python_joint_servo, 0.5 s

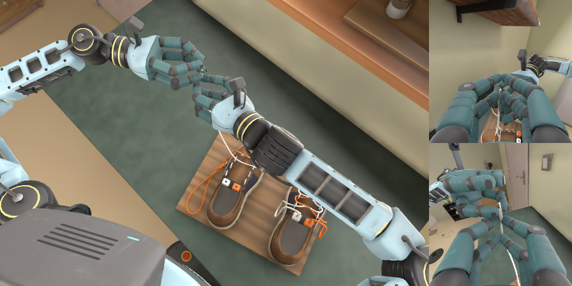R joints 79 38 -74 123 -121 30 -49, 446 106 422, 35 90 -26, 89 -41 -21, 1, tips 19 -8 131, 19 9 131, -19 4 132, -19 -7 132. L joints 71 79 -63 120 -16 37 -155, 455 117 478, 26 -97 -5, -96 -26 11, 0, tips 18 8 131, 19 -5 131, -19 -10 132, -19 9 132. Torso joints 777. Base. Camera 149 -127 1025, 31 23 -92, 48 -88 -6
right.servo_j([1.375, 0.671, -1.300, 2.140, -2.114, 0.530, -0.853])
right.gripper.move(0.001)
right.move_thumb(0.019, -0.008, 0.131)
right.move_index(0.019, 0.009, 0.131)
right.move_middle(-0.019, 0.004, 0.132)
right.move_ring(-0.019, -0.007, 0.132)
left.servo_j([1.234, 1.375, -1.095, 2.088, -0.287, 0.646, -2.700])
left.gripper.move(0.000)
left.move_thumb(0.018, 0.008, 0.131)
left.move_index(0.019, -0.005, 0.131)
left.move_middle(-0.019, -0.010, 0.132)
left.move_ring(-0.019, 0.009, 0.132)
torso.move(0.777)
base.move(0.000, 0.000, 0.000)

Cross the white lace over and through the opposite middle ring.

right.gripper.move(0.000)
right.move_thumb(0.019, -0.003, 0.129)
right.move_index(0.019, 0.002, 0.128)
right.move_middle(-0.019, -0.006, 0.127)
right.move_ring(-0.019, 0.003, 0.128)
left.servo_j([1.236, 1.375, -1.096, 2.088, -0.290, 0.647, -2.697])
left.gripper.move(0.012)
left.move_thumb(0.018, 0.014, 0.131)
left.move_index(0.019, -0.015, 0.131)
left.move_middle(-0.019, -0.014, 0.131)
left.move_ring(-0.019, 0.014, 0.131)
